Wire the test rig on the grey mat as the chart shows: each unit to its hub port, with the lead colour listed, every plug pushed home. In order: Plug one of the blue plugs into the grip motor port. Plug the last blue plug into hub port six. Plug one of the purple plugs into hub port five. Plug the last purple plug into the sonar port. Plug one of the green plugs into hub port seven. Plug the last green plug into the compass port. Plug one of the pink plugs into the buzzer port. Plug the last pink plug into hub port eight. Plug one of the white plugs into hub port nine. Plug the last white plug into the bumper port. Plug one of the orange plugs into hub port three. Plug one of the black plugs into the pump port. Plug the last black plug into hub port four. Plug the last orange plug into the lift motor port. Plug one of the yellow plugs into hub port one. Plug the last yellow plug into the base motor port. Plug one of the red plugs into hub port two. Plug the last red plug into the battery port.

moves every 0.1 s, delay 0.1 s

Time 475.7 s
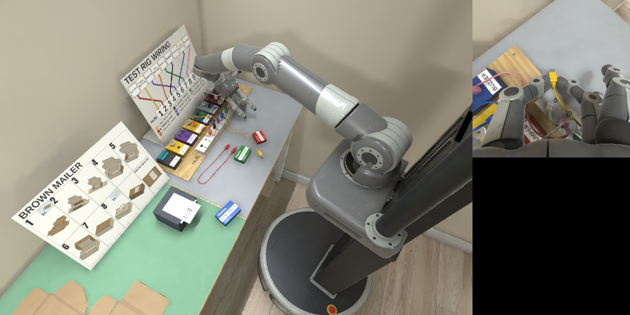C555 R509731503554582519533501406009t500487676i530600674m500519678r470600673e532623429

R501495500498500502500
hold
R500500500500501500500
hold
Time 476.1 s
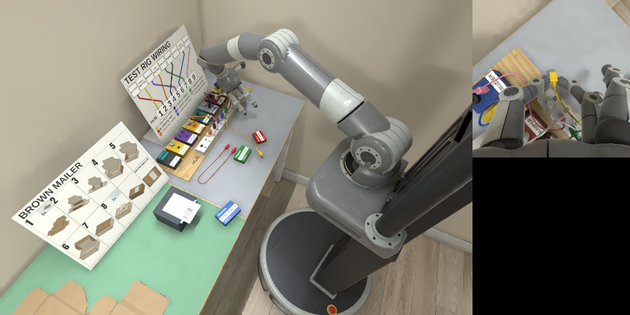C555 R509729503550585517533500406010t500487676i530600674m500520678r470600673e533621429

hold
hold
hold
hold
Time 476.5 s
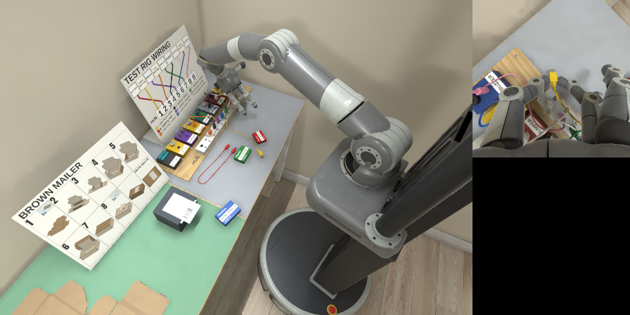C555 R509729503550585517532500405010t500487676i530600674m500520678r470600673e533621429

hold
hold
hold
hold
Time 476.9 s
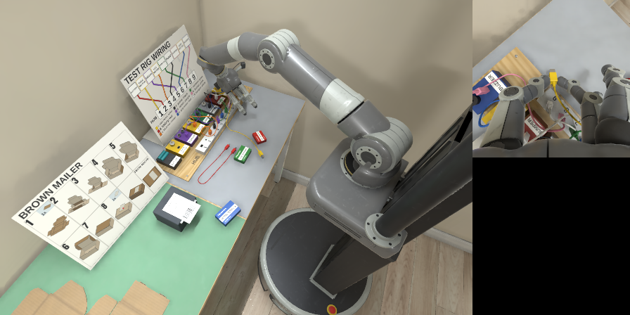C555 R509729503550585517532500405010t500487676i530600674m500520678r470600673e533621429

hold
hold
hold
hold
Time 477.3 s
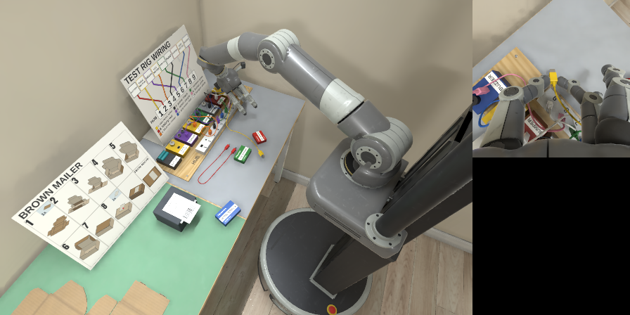C555 R509729503550585517532500405010t500487676i530600674m500520678r470600673e533621429

hold
hold
hold
hold
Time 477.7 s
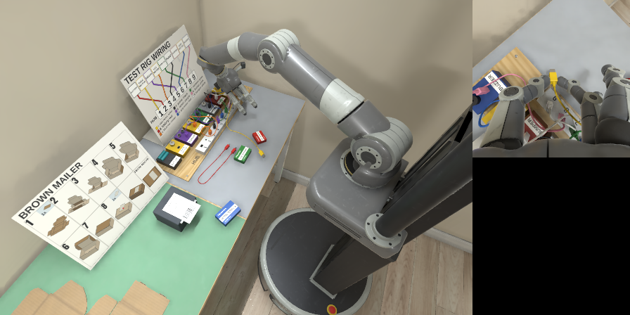C555 R509729503550585517532500405010t500487676i530600674m500520678r470600673e533621429

hold
hold
hold
hold
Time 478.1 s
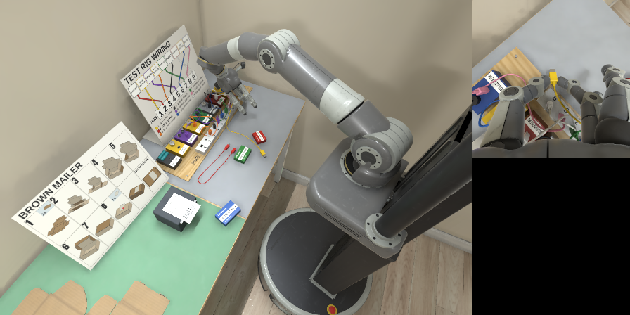C555 R509729503550585517532500405010t500487676i530600674m500520678r470600673e533621429

R504487494498500507500
R507474486495500514500t500511496i500503498m500483494r500503499
R509464478494501519500t500518492m500471488e550435505
R507463472493502520500t500524488i500499500m500464482r500500501e558438503
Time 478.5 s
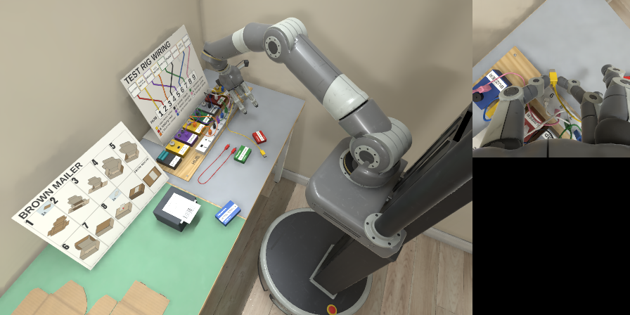C555 R510722499538591514532500405009t500487676i530601673m500520678r470602673e546602430

R498465465493505518500i500496502r500496502
R488471455494508515500i500495503r500494503
R480478449495510512500i500496503r500495502
R478481447495512511500i500497502r500496502
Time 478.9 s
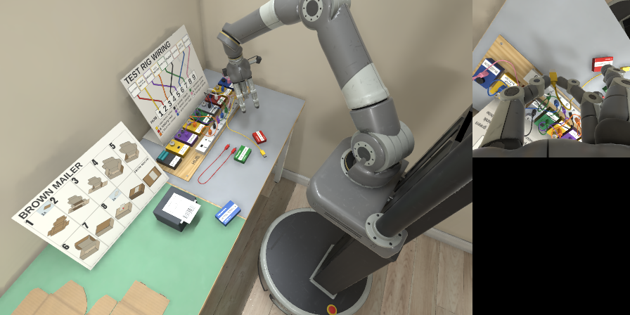C555 R508708481515599504524500403008t500488675i530598675m500519678r470598675e561582425

R478482447496512510500
R478481446496512510500
R477481446497512510500
R477482448497511510500
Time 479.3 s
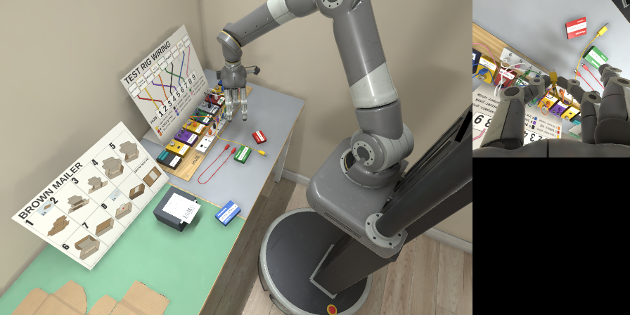C555 R498700458499600498506498400008t500488675i530596676m500519678r470595676e566571414

R477482452497510509500
R477482456498510508500
R477482461499508507500
R477482465499507506500
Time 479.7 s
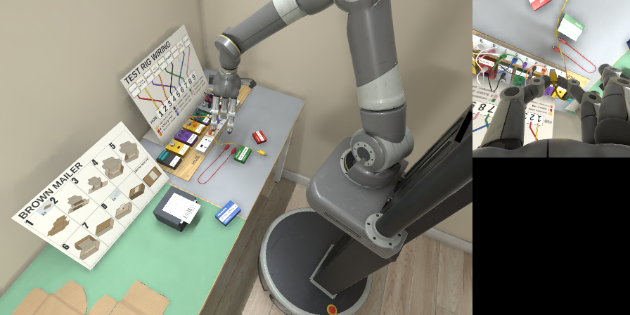C555 R488692437486599497491496401008t500488675i530596676m500519678r470595676e569563403

R478482469499506505500
R479483472499505504500
R479483474499505504500
R479483475499505504500
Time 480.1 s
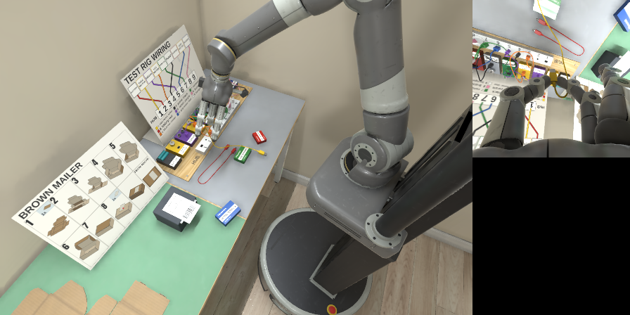C555 R478684423479598498482494402008t500488675i530596676m500519678r470595676e569560395

R481485477499505503500
R483487480499504503500
R490492488500502502500
R497497496
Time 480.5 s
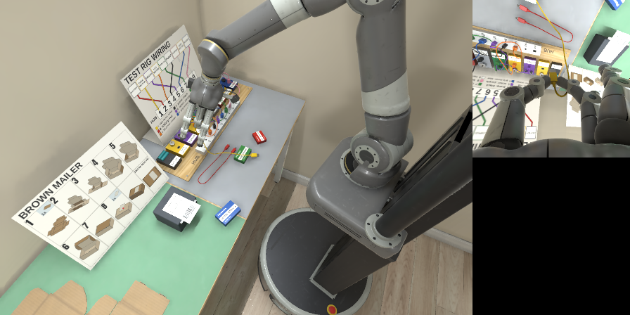C555 R470678413474597499475492403008t500488675i530596676m500519678r470595676e568558391

hold
hold
hold
hold
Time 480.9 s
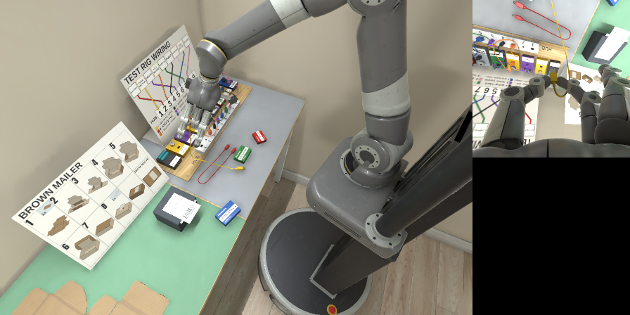C555 R470678413474597499475492403008t500488675i530596676m500519678r470595676e568558391

hold
hold
hold
hold
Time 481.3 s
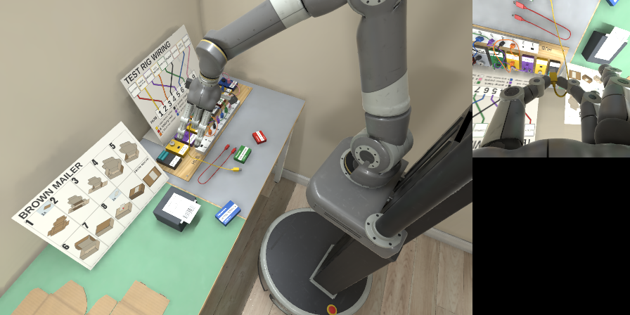C555 R470678413474597499475492403008t500488675i530596676m500519678r470595676e568558391

hold
hold
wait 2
R499511506500502501500
R498524513500504502500
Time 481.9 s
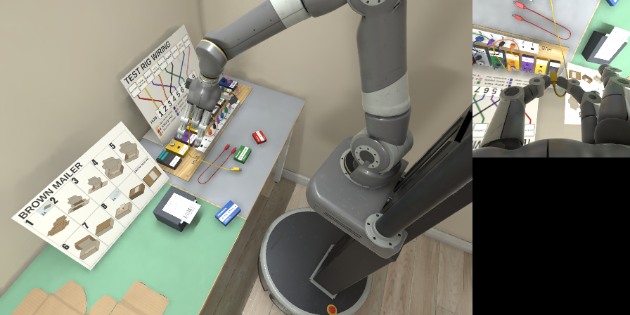C555 R470678413474596499475492404008t500488675i530596676m500519678r470595676e567559392

R497535519500505503500
R496540521500505504500
R497542522500506505500
R497543522500506505500
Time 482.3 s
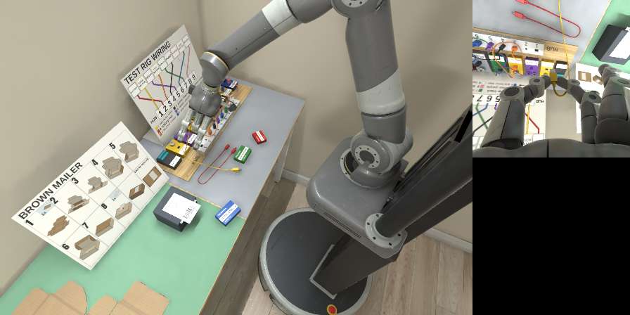C555 R468694422470595501468491406008t500488675i530596676m500519678r470595676e560566401

R497542521501506504500
R497540518501505503500
R498536512501503503500
R500531508
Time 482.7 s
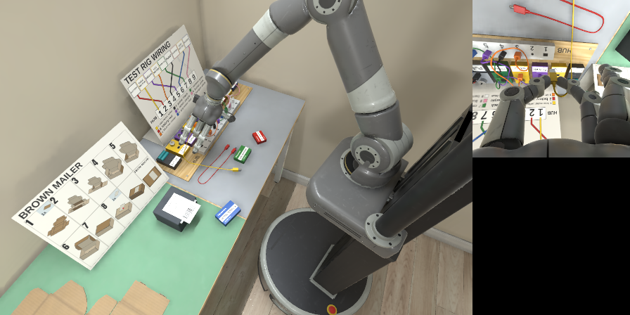C555 R466713430465594504461489408008t500488675i530596676m500519678r470595676e552575409

R501527504
R500523502
R500514501
hold
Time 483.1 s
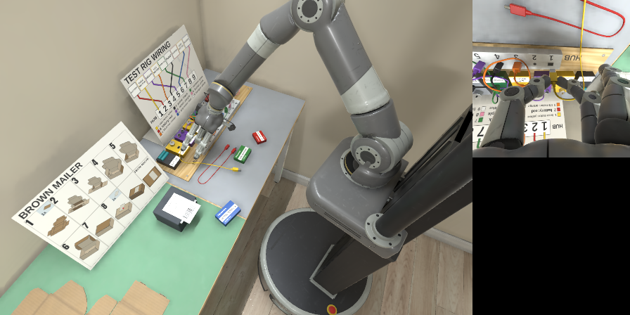C555 R466724432464593504461489409008t500488675i530596676m500519678r470595676e548580413

hold
R500504499501501502500
R500509500502501503500
R501510500502501502500
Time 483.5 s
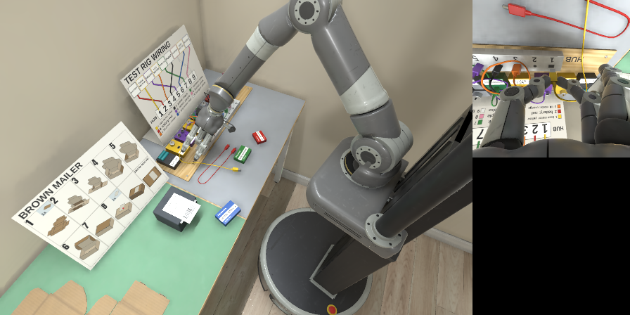C555 R466726432462592505460489409008t500488675i530596676m500519678r470595676e547581412

R501507500
R500506500
R500505501
hold
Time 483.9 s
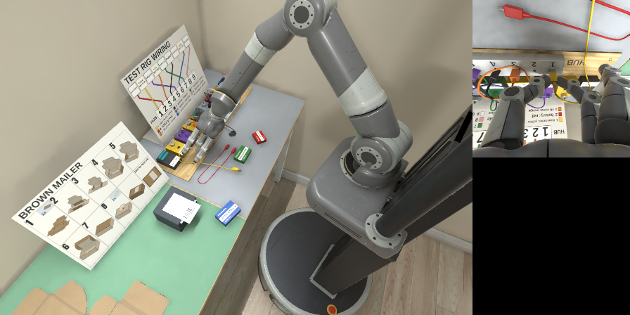C555 R466729432461592507460490409008t500488675i530596676m500519678r470595676e545582412

R501502500
hold
hold
R500505500
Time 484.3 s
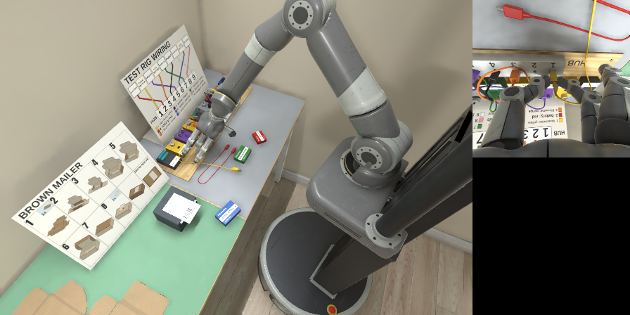C555 R466729432461592507460490409008t500488675i530596676m500519678r470595676e545583412

R500508499
R500510499
R501511500
hold
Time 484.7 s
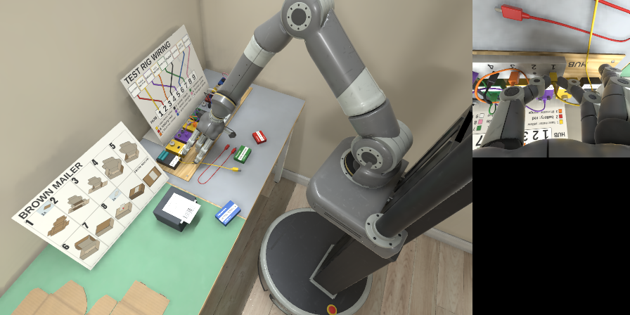C555 R466731432461592507460490409008t500488675i530596676m500519677r470595676e543584413

R501507499
hold
hold
R501503499
R501499499t500517492i500499500m500472488
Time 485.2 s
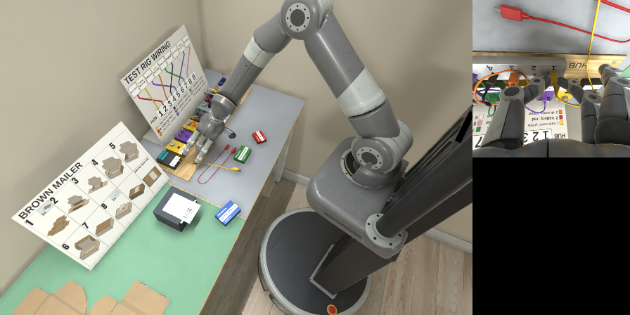C555 R466731432461592507460490409008t500488675i530596676m500520678r470595676e544584413

Rt500506498m500490497
Rt500499500i500501500m500501500
Rt500498500i500501500m500502500
Rt500497499m500502499
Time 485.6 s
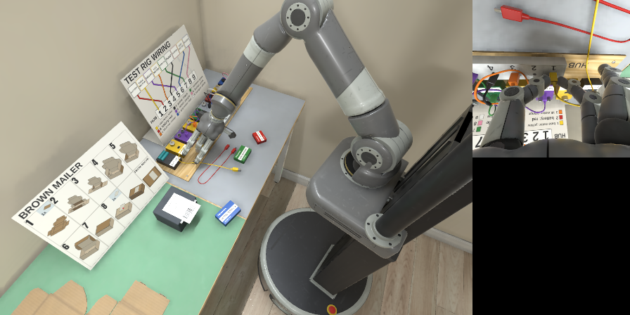C555 R466731432461592507460490409012t500487676i530596676m500522678r470595676e544584412

Rt500497499m500502499
R500499500m500502500
Rt500497500i500503498m500501500r500504498
Rt500494501i500516491m500499501r500516491
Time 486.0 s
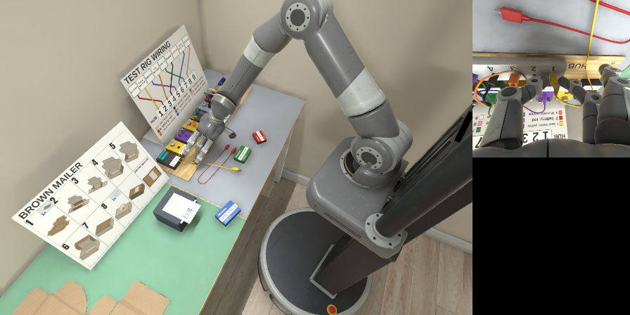C555 R466731432461592507460490409017t500484675i530596676m500524678r470595676e544584412

Rt500494501i500520488m500497501r500520489
Ri500516490r500519488
Ri500513490m500498500r500514490
Rr500505495
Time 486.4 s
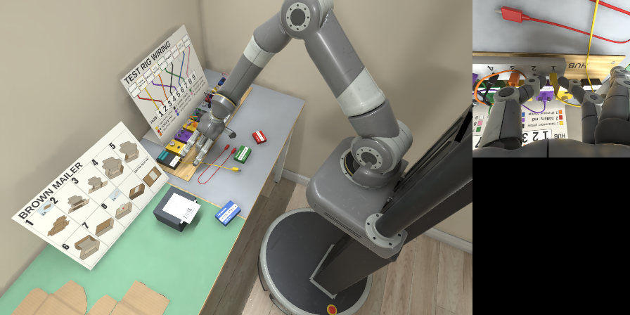C555 R466731432461592507460490409020t500478676i530616664m500522679r470617664e544584412

Rr500503497
R500497500t500496500i500503498m500502499r500505496
R500486500500500499500i500502498r500509492
R502474499499500496500m500502499
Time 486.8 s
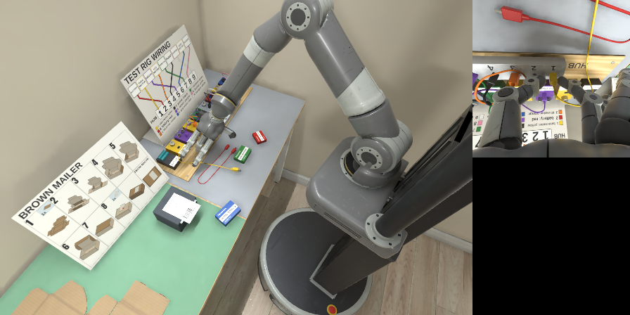C555 R466730432461592507460490409023t500476676i530623658m500522678r470618663e545582411

R505463497498500491500i500501499m500501500r500505496e510479481
R510459493497499486500r500504497e508478475
R520467481497495484500i500501499r500502498e509480478
R532481472498491485500
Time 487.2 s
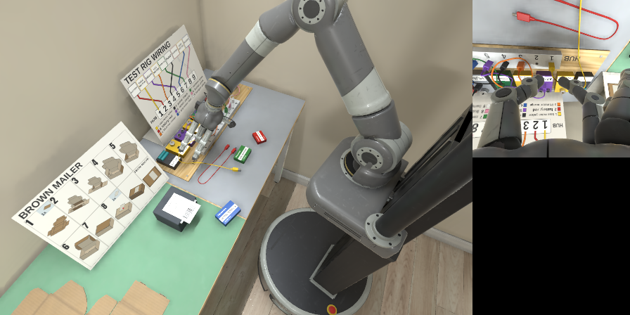C555 R470714429475597504460494408027t500474676i530624657m500524678r470625657e550573403

R540495466499488488500
R544505463499487490500r500502498
R544510463500486490500
R539514466500487491500
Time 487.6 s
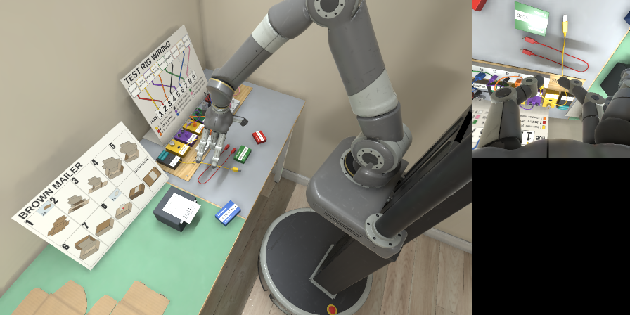C555 R489713414491600500477498403027t500474676i530624657m500524678r470623659e554567396

R528525474500491493500
R518534484500494496500
R508534493
R503526498
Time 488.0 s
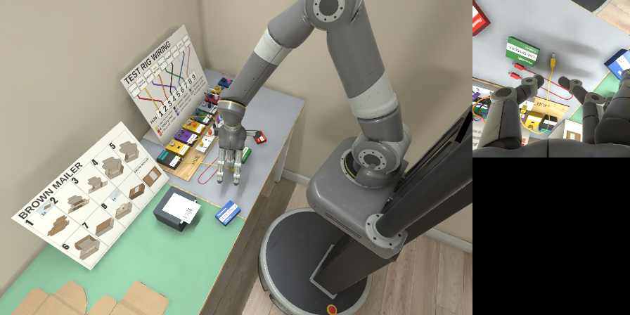C555 R500724405499600500490500401027t500474676i530625657m500524678r470623659e548571396

R501513500
hold
R500500500
hold
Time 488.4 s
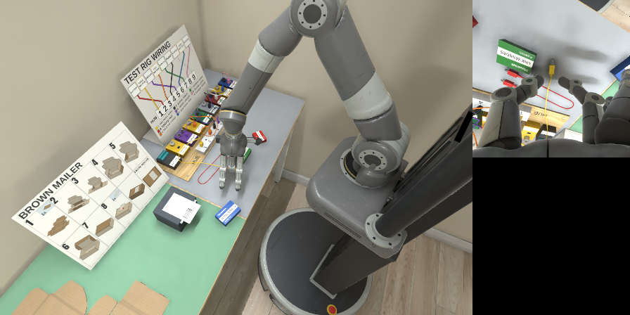C555 R500729405499600500490500401027t500474676i530625657m500524678r470623659e545573397

hold
R501511497500501499500
R502521495499502499500
R501523496499502500500
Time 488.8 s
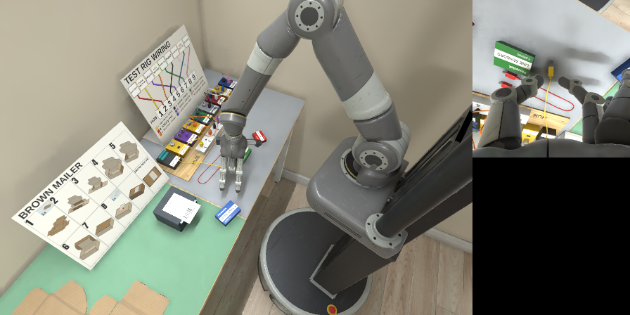C555 R500733404500600500489500401027t500474676i530625657m500524678r470623659e544574397

R500517498500501500500
R500508496
R499501494
R500498494
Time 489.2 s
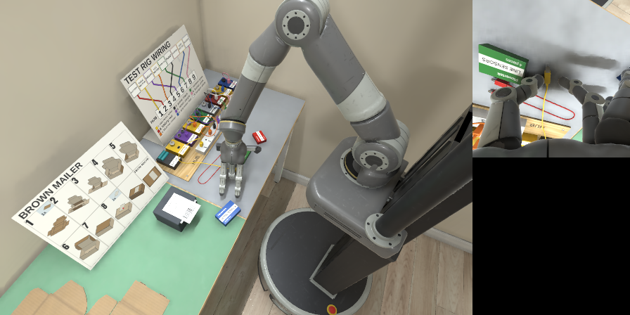C555 R500739402501600500488500401027t500474676i530625657m500524678r470623659e538579397

R500496494
R499496494
R498494495
R498489500
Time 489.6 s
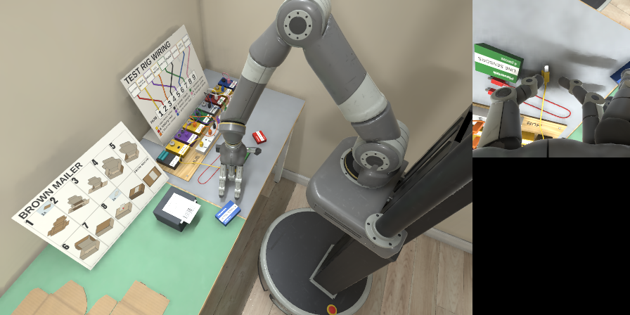C555 R500737400501600500488500401027t500474676i530625657m500524678r470623659e538578396

R499484505
R500489505
hold
hold
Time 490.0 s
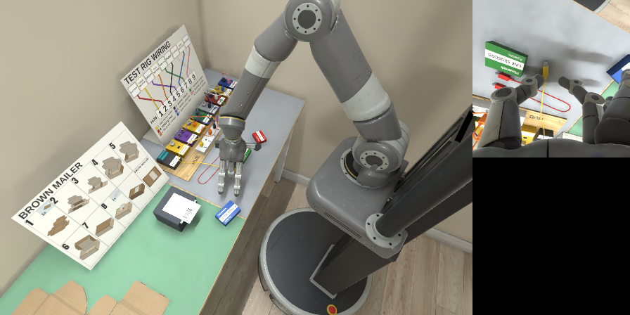C555 R499733401501600500488500401027t500474676i530625657m500524678r470623659e542575396

hold
R500506505500501500500t500502500m500498500r500502498
R501512509t500503499i500499501m500495499r500501499
R500513508500501501500t500502500i500501500m500498500r500502498
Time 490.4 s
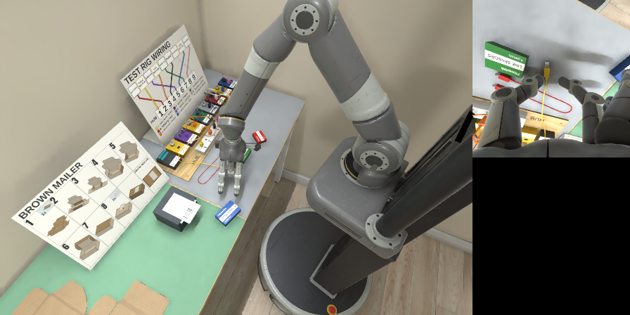C555 R500735403501600500487500401024t500475676i530624657m500522678r470622660e541577397

R501511504t500504499i500499501m500495499r500502498
R501509501t500499500i500501500m500501500r500503497
R500508500t500503499i500498502m500495499r500502498
R500505500t500499501i500499500m500502501r500505496
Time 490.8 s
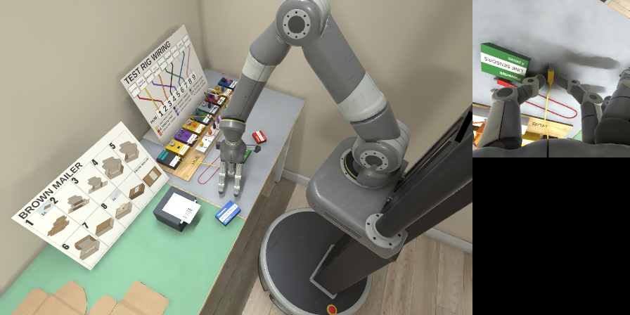C555 R500740404500600499486499401020t500477675i530625657m500520677r470621660e538580399

hold
Ri500503497r500503497
Ri500503497
Ri500503497
Rt500498501i500503497
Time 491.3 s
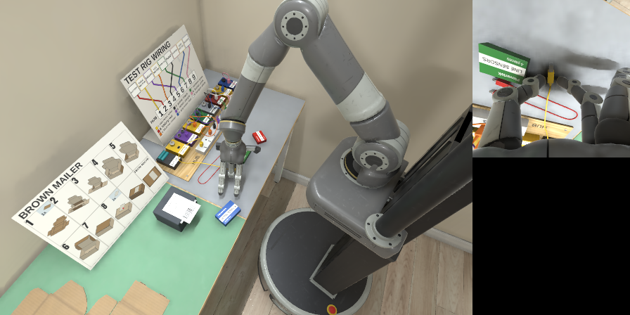C555 R500740404500600500486500401021t500477676i530619662m500521678r470624657e538580398

Rt500503501i500505495m500496500
Rt500504500m500495500
Rt500505500m500495500
R500502500500500500500t500505500i500506495m500495500
Rt500505500m500495500
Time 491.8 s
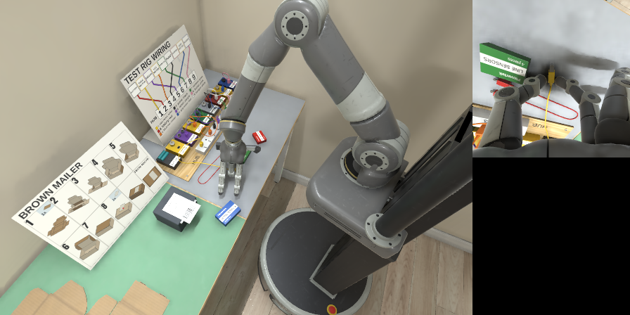C555 R500740404500600500486500401014t500479676i530619662m500516678r470624657e538580398

R500501498t500505500m500495500
R500501498t500501500m500499500
Rt500504498i500499500m500495498r500498502
Rt500506497i500495504m500493496r500493506
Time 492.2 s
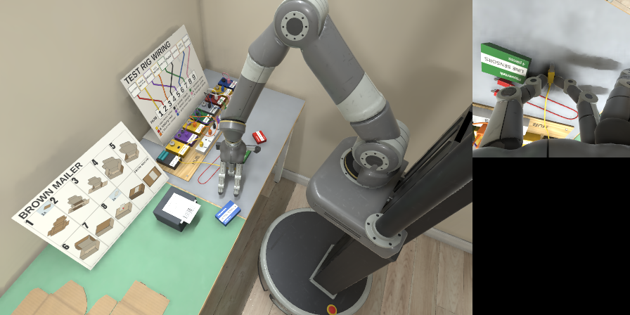C555 R500740404500600501486501401010t500481677i530624657m500514679r470624657e538579398

Ri500493506m500493497r500493506
Rt500506498i500492506m500492497r500492506
Ri500492506r500492506
Ri500492506r500492506
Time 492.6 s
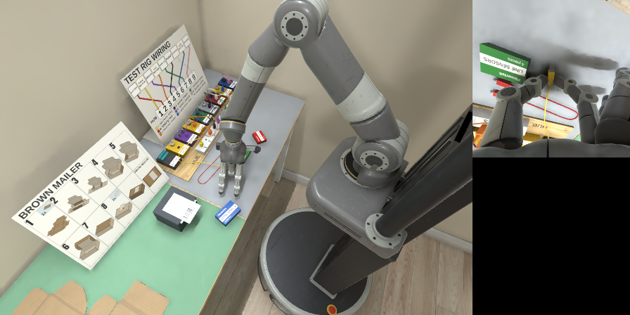C555 R500740404500600500486500401008t500482676i530616664m500513678r470616664e538580398

R501500499i500492505r500492505
R506499498i500492505r500493505
R512497497
R517497496500501500500i500494503r500495503
